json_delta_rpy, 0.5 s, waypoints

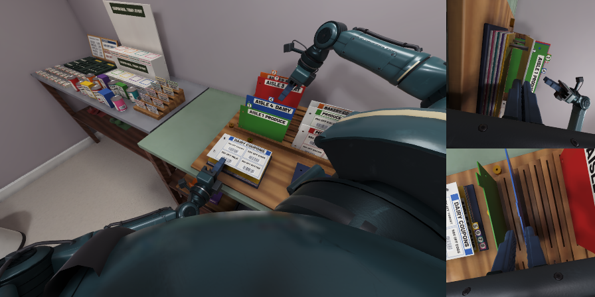R 397 -543 209, 31 15 -94, 41 -91 -1, 16. L 362 -233 66, 43 -90 0, 0 0 100, 2. Base. Head -35 49. Camera 93 -45 515, 54 -38 -75, -58 -81 0

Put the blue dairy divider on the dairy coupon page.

{"right": {"position": {"x": 0.4, "y": 0.5, "z": 0.0}, "rotation": {"roll": -0.1, "pitch": 0.0, "yaw": -0.1}}, "left": {"position": {"x": -0.2, "y": -0.6, "z": -1.8}, "rotation": {"roll": -0.1, "pitch": 0.0, "yaw": -0.4}, "grip": 0.00}}
